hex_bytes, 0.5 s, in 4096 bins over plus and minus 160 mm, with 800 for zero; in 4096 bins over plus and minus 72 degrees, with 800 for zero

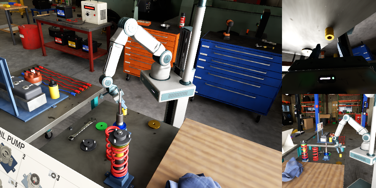R -61 785 1132, 51 85 14, -27 1 96, 58. Base. Camera 868, 4 52 85, 100 -7 0

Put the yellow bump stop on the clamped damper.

88681F92A7F37F5807792800800800
